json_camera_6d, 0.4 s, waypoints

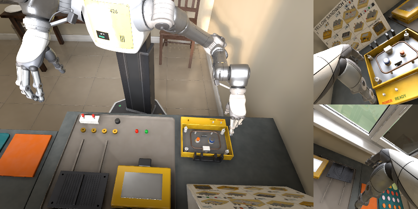R -318 -66 567, 0 64 77, -30 74 -61, 104, tips 9 -10 133, 25 112 135, 7 113 135, -11 113 131. L 331 84 869, 1 64 77, -2 -77 64, 73, tips 9 10 133, 17 -112 134, 7 -47 82, -11 -44 72. Base. Camera 836, 0 -64 -77
{"right": {"position": [-0.318, -0.066, 0.567], "rotation": [0.952, 0.234, -0.195, -0.305, 0.736, -0.605], "gripper": 0.104, "thumb": [0.009, -0.010, 0.133], "index": [0.025, 0.112, 0.135], "middle": [0.007, 0.113, 0.135], "ring": [-0.011, 0.113, 0.131]}, "left": {"position": [0.331, 0.084, 0.869], "rotation": [-1.000, 0.019, -0.007, -0.020, -0.769, 0.639], "gripper": 0.073, "thumb": [0.009, 0.010, 0.133], "index": [0.017, -0.112, 0.134], "middle": [0.007, -0.047, 0.082], "ring": [-0.011, -0.044, 0.072]}, "base": [0.000, 0.000, 0.000]}

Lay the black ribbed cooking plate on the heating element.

{"right": {"position": [-0.318, -0.066, 0.567], "rotation": [0.953, 0.233, -0.196, -0.304, 0.736, -0.605], "gripper": 0.104, "thumb": [0.009, -0.010, 0.133], "index": [0.025, 0.112, 0.135], "middle": [0.007, 0.113, 0.135], "ring": [-0.011, 0.113, 0.131]}, "left": {"position": [0.318, 0.087, 0.859], "rotation": [-1.000, -0.005, 0.012, 0.011, -0.770, 0.638], "gripper": 0.069, "thumb": [0.009, 0.006, 0.134], "index": [0.016, -0.106, 0.135], "middle": [0.007, -0.047, 0.080], "ring": [-0.011, -0.044, 0.072]}, "base": [0.000, 0.000, 0.000]}
